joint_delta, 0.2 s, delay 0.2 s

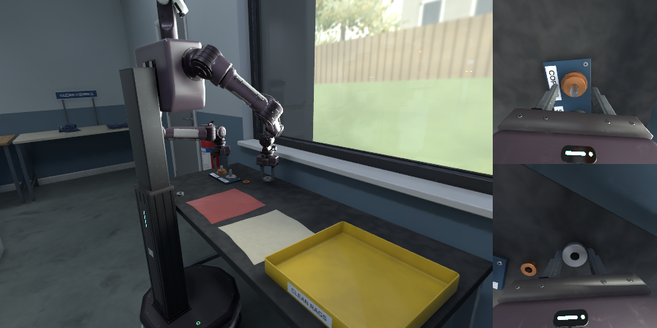R joints 42 31 -71 71 -65 -34 95, 454 -168 35, 0 1 -100, 34 -94 0, 47. L joints -10 1 -18 96 25 -85 63, 384 144 59, 0 0 -100, 94 -34 0, 64. Torso joints 912. Base. Camera -572 -1106 526, 65 70 -28, 72 -69 -5

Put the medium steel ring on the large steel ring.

R557511488627375500670487 L481526563595494421449500 T499 B500500500
